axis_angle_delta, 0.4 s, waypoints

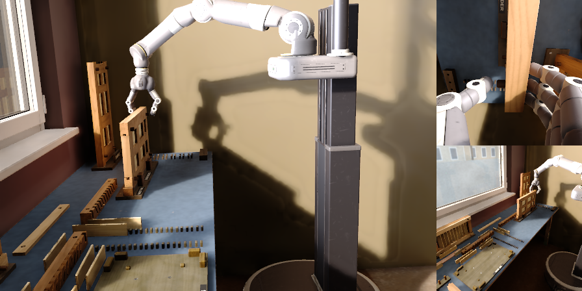R 715 -348 271, 2 0 -100, 100 -1 2, 56, tips 0 -40 175, 30 39 178, 0 39 178, -30 39 178. Base. Camera 423 1704 529, -2 -98 -21, -100 3 -4

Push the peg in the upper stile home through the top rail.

position: 0.0 0.0 5.7; rotation: -0.23 0.95 0.19 0.3; gripper: 5.6; thumb: 0.0 0.0 0.0; index: 0.0 0.0 0.0; middle: 0.0 0.0 0.0; ring: 0.0 0.0 0.0
base: 0.0 0.0 0.0
